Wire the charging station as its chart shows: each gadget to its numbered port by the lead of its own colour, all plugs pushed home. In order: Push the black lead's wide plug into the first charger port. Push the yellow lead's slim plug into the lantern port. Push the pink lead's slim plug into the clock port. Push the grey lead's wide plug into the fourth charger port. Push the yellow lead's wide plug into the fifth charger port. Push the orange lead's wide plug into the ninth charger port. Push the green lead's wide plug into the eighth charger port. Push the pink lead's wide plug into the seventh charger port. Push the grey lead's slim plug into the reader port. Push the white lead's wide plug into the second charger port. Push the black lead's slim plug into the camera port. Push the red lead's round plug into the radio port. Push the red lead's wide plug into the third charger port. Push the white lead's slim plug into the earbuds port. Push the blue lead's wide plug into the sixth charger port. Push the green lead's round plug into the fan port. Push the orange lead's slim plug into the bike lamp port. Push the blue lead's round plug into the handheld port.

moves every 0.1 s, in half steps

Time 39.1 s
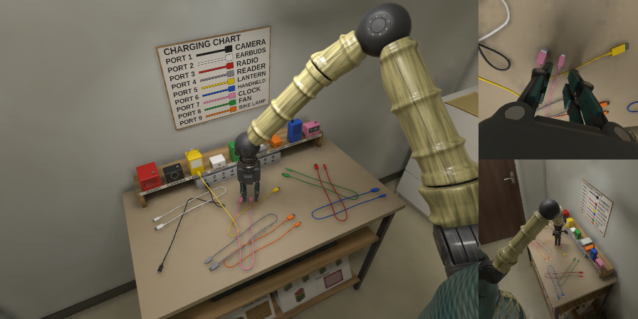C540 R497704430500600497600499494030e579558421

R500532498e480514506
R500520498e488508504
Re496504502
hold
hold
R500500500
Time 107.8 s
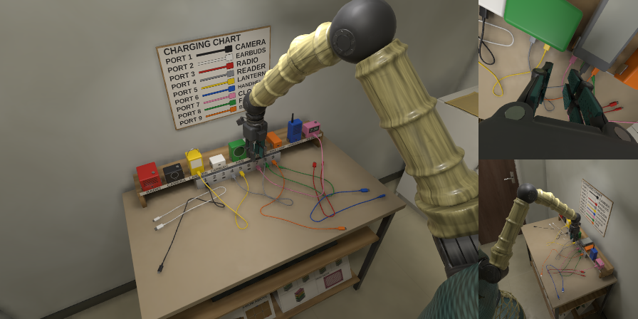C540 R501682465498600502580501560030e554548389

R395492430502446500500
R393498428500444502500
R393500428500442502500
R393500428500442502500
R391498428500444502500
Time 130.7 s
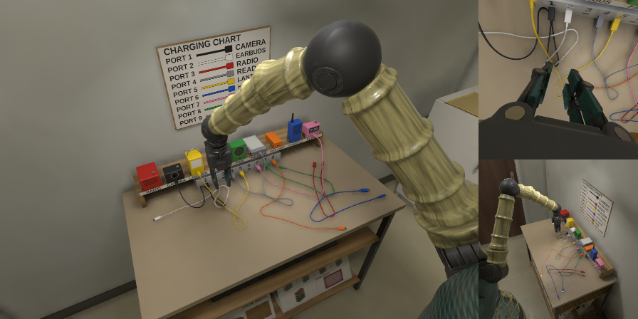C540 R475682430498600504597501525030e536549358

R623504542498518498500
R625502544500518498500
R625502546500518498500
R623502544500518498500
R623504544500518498500
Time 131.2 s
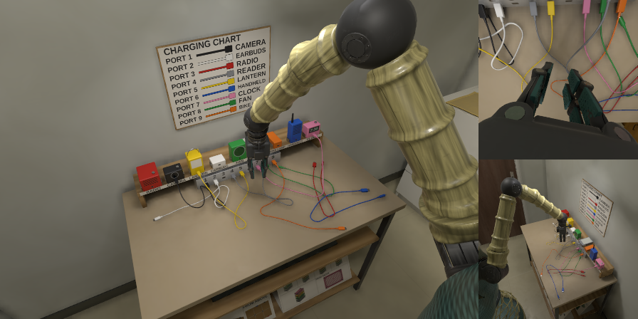C540 R508683442499600503600501508030e550541366

R623502544500518498500
R623502546500518498500
R621502546500518498500
R621504544500518498500
R623502544502518498500
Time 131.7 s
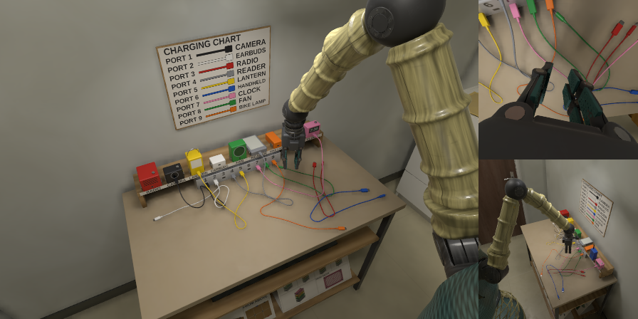C540 R541684455500600503600501491030e564536377

R623502546502518498500
R621504546500518498500
R619506550500516498500
R619510554500516498500
R615516558502514498500
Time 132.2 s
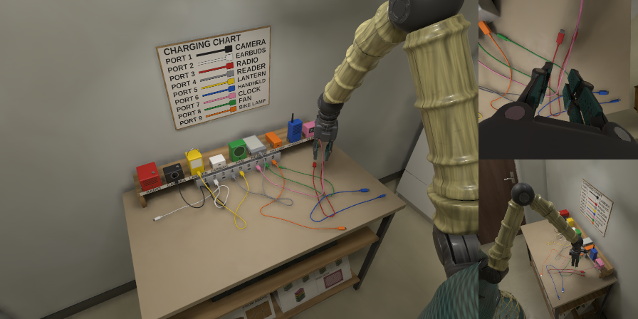C540 R573686468500600503597501476030e579535389

R609524558502510498500
R581548543500506498500
R548572527500504498500
R516582514
R496576506
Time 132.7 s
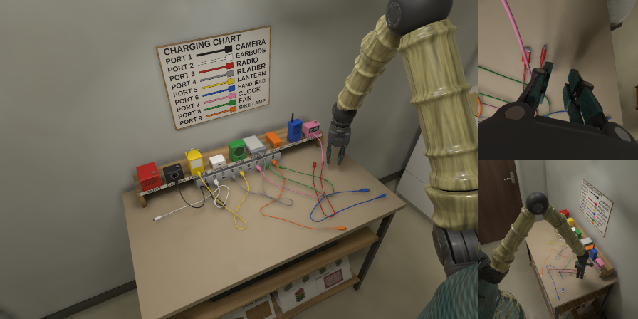C540 R588702476501600502596500472030e588543407

R478548506
R466522510
R462506511
R466504510
R474502508
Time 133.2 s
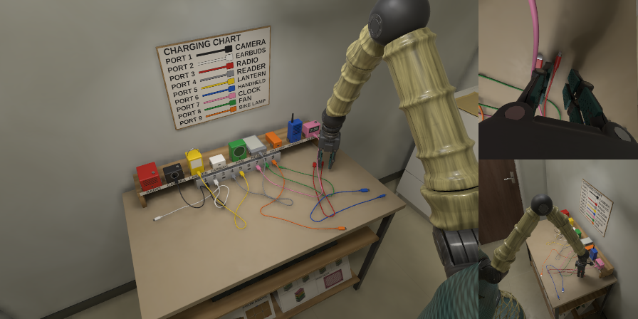C540 R580708479501600503596500472030e581549412

R482500504
R490498502
hold
hold
hold
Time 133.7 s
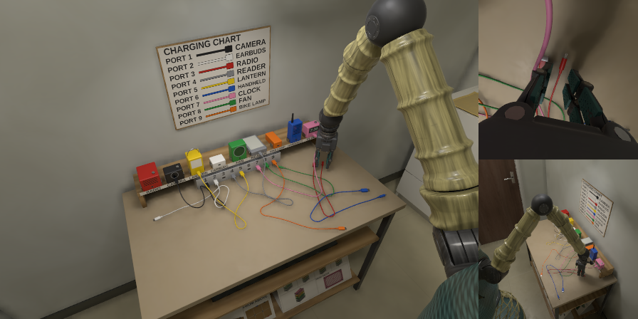C540 R578708480501600503596500472030e580550412

R500510500502502500486
R500518502
R498522504
R498520502
R500516498
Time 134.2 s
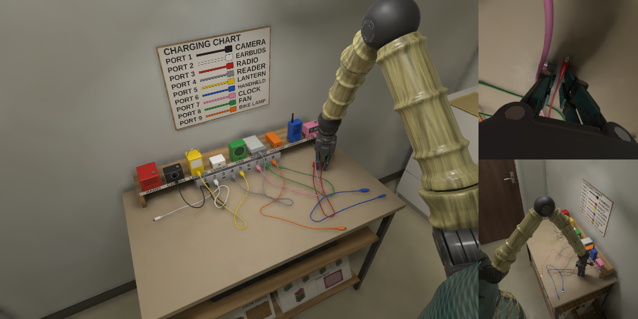C540 R577712480501600504596500471016e579552415

R500510498
R500506500
hold
hold
hold
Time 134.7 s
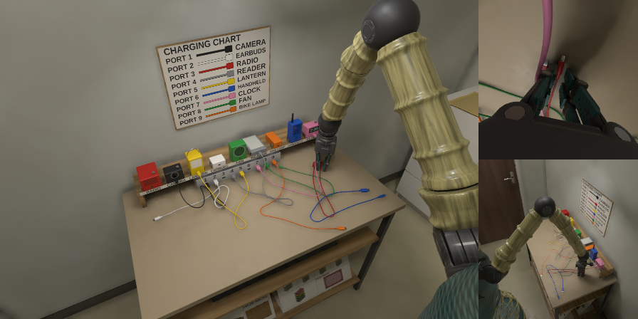C540 R577713480501600503596500471016e580553416

hold
hold
hold
hold
hold
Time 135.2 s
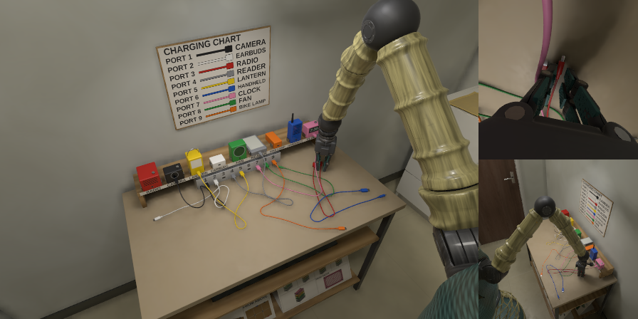C540 R577713480501600503596500471016e580553416

hold
hold
hold
hold
R500502500500500500492
R500502500500500500492
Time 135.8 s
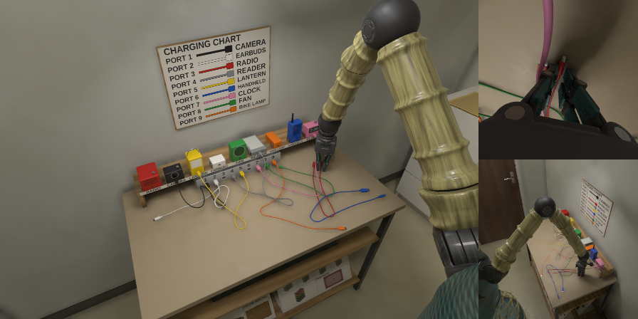C540 R577713480501600503596500471009e580553416

R500502500502500498487
R500498500
R502480496500500500500
R508456488
R525436460498500500500
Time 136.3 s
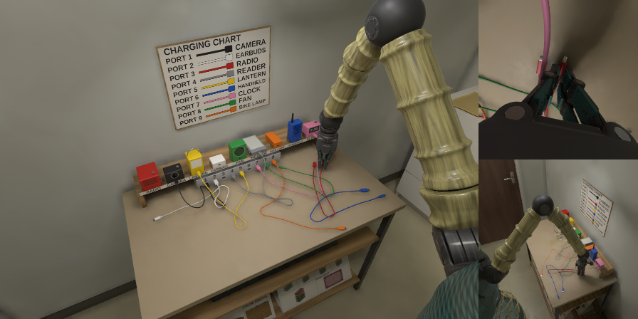C540 R579708479501600503596500471008e580550413

R539430429496498500500
R543438399492490502500
R538456381490482502500
R524476372486472502500e511460434
R510492368482464502500e467474434
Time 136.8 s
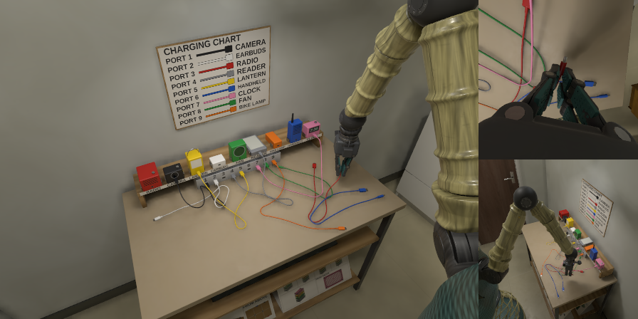C540 R588696450499600495599500487008e590535394

R500496364482460500500e461480437
R498496362482458500500e461484437
R486498366482456500500e467484440
R464500373486458500500e473486440
R432500393492462498500e467488436
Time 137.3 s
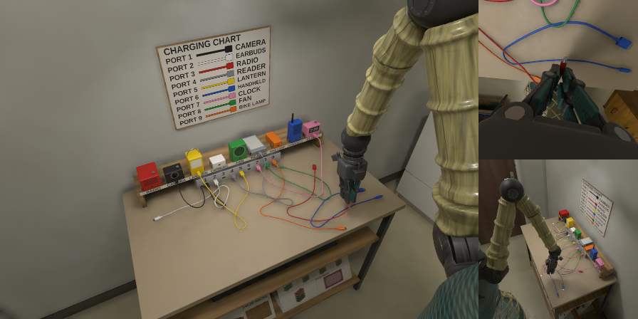C540 R583695415505598483597500524008e580530376

R405498413498466500500e459494433
R387498428500470502500
R379500440502474504500
R377500444504476506500
R375500442504474506500
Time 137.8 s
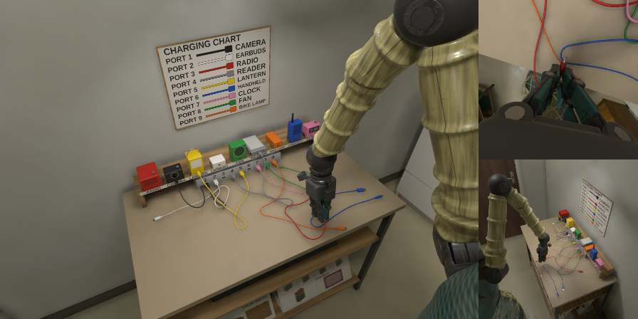C540 R553695397508599488587498549008e567530357

R377498442504476506500
R375498444504478506500
R379500444502482506500
R381500446502488506500e457518445
R383500448502494506500e457522445
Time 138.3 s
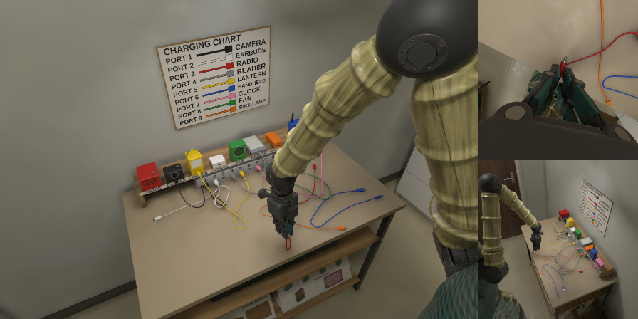C540 R521695382507600493578499562008e555534339

R385500448502498504500e465520461
R387500448502500504500
R387500450
R385500450502502504500
R385502448502502504500
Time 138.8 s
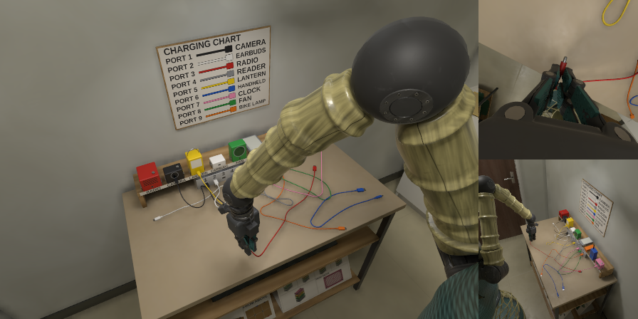C540 R491695369505600496579499562008e544541325

R387502448502502504500e466526482
R389502450502502504500e472520510
R387500452502502504500e470522512
R387500450502502504500e466528506
R387500448502502504500e464532501
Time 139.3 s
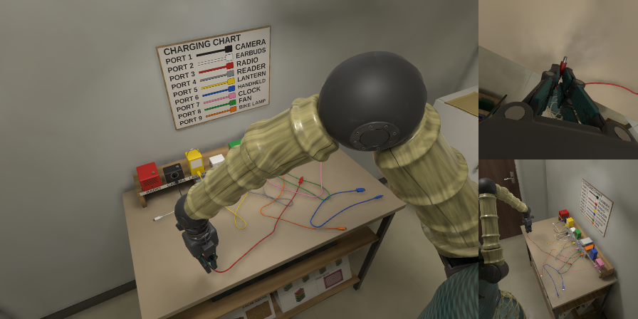C540 R461695355503600498580499560008e535548323

R387500448504504504500e462534509
R387502450e460536513
R387502452502502506500e456540509
R389502450502502506500e456544503
R391500450504502504500e454550503
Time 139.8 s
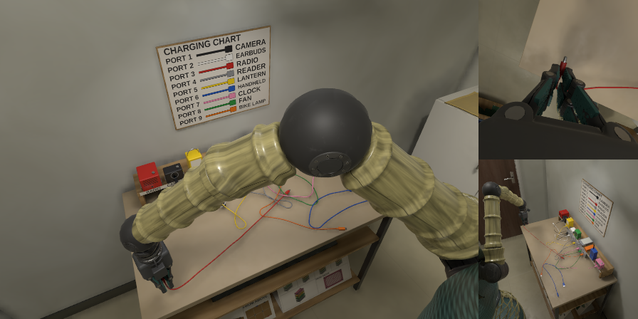C540 R431696342500600501581499558008e523559323

R393500452504502504500e454554509
R399502455502502504500e456554509
R418500465e464548501
R442500473500502504500e474536494
R464500483e484522500
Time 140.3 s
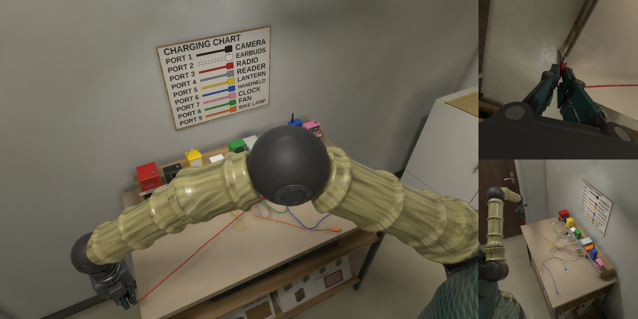C540 R410696332499600503582499557008e512573324

R478498492e492510508
R492500498500500502500e496504510
R498500498e500500504
hold
hold
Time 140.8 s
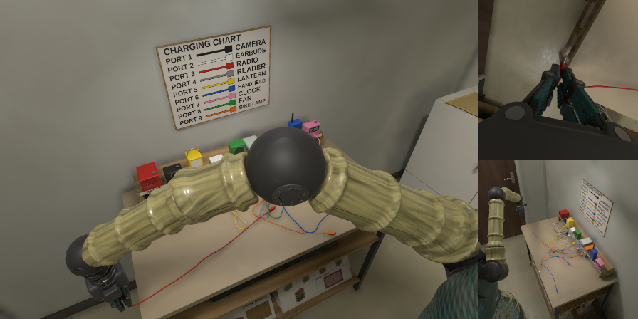C540 R408696331498600503582500557008e511574325

hold
hold
hold
hold
hold
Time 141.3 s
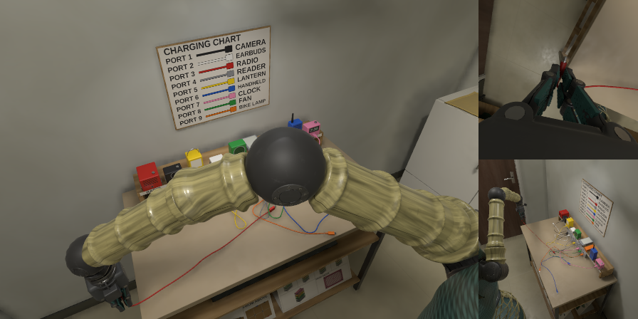C540 R408696331498600503582500557008e511574325

hold
hold
hold
R504478498
R510454494
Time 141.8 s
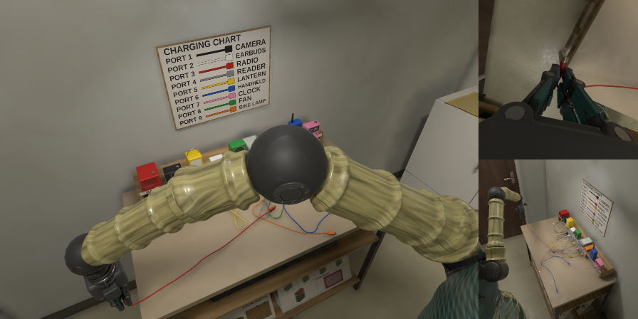C540 R408693331498600503582500557008e512573325

R518426490
R522412488
R522404488500500498500
R522402488
R522400488
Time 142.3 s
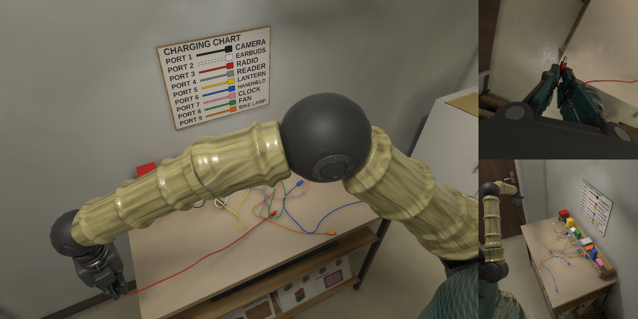C540 R414669328498600503582500557008e522560322

R524400488
R524400488
R522400488
R522402486
R522406486e540466515
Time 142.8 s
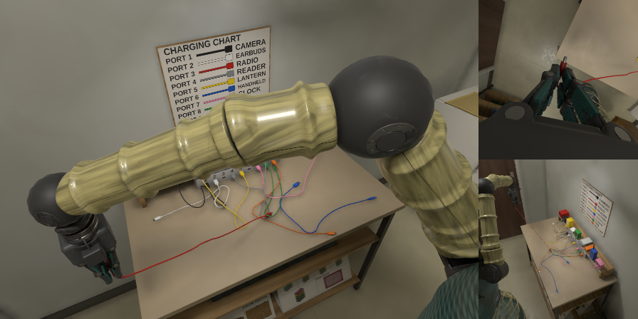C540 R420642325498600503582500557008e535548320

R518422490e532470532
R512442496e522480524
R506464498e512488508
R504480494e506494500
R502490496e504498500
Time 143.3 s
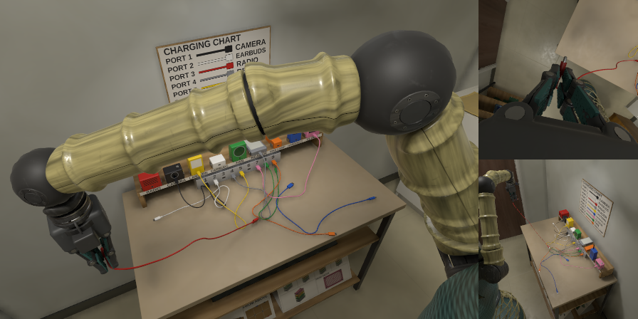C540 R423631323498600503582500557008e540543324

hold
hold
hold
hold
hold
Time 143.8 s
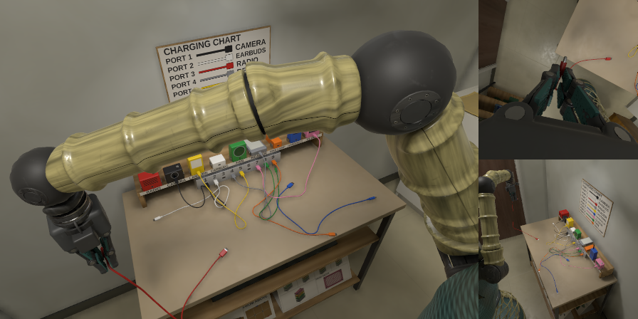C540 R423630323498600503582500557008e541543324

hold
hold
hold
hold
hold
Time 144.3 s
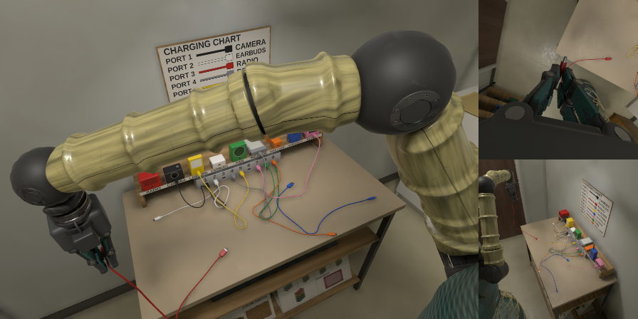C540 R423631323498600503582500557008e541543324

hold
hold
hold
hold
hold
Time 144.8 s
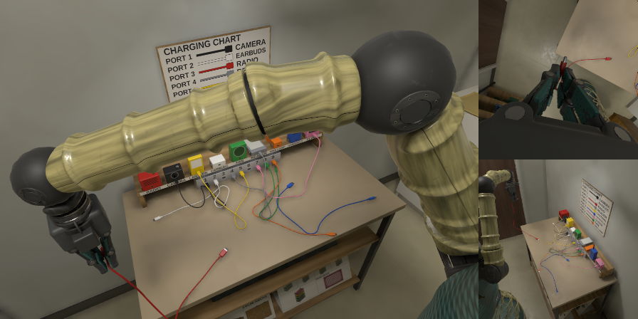C540 R423631323498600503582500557008e541543324

hold
hold
hold
R500504518500502500500
R495510540
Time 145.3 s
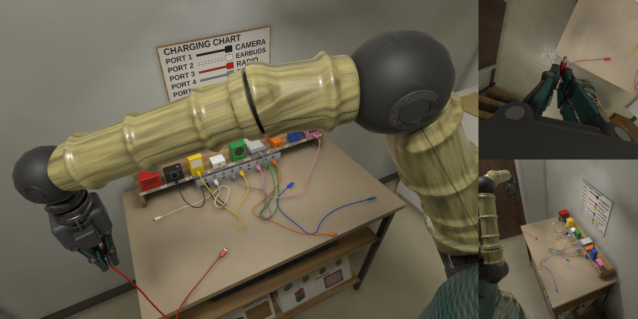C540 R423631326498600503583500556008e540543324

R491518572500504500500
R489526598500506500500
R488530614500508500500
R488530618500508500500
R488532618502508500500
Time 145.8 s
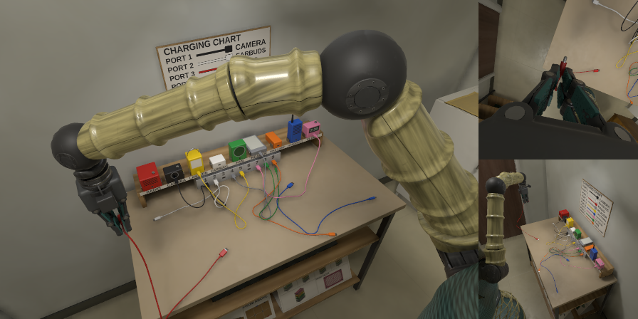C540 R419638354499600503586500551008e536547338

R488536618502508502500
R488546614502506502500
R490552606502506500500
R493564596502506500500
R493572590
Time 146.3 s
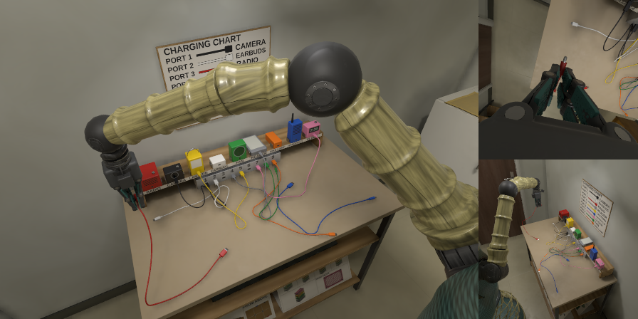C540 R416653382499600503589500546008e529555353

R493576588500504502500e473540558
R495580586500504500500e473544560
R495580582502504500500e473548554
R495580582502504502500e473552550
R493574580500504502500e475552548
